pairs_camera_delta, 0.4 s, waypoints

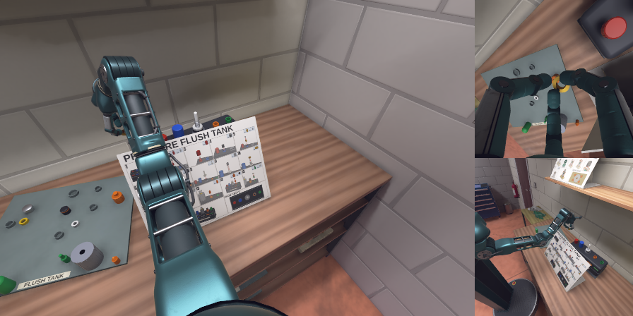R -354 -96 645, -24 55 80, 76 62 -20, 16, tips 0 -12 149, 15 9 152, -16 9 151. Base. Camera 651, 0 -71 -70

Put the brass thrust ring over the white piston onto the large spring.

position x=+116 y=-77 z=+51 rotation rx=+0.4 ry=+10.5 rz=+10.4 grip=-15 thumb thumb_x=+0 thumb_y=+0 thumb_z=+0 index index_x=-9 index_y=-5 index_z=-5 middle middle_x=+8 middle_y=-4 middle_z=-4 | base forward=+0 left=+0 turn_left=+0.0
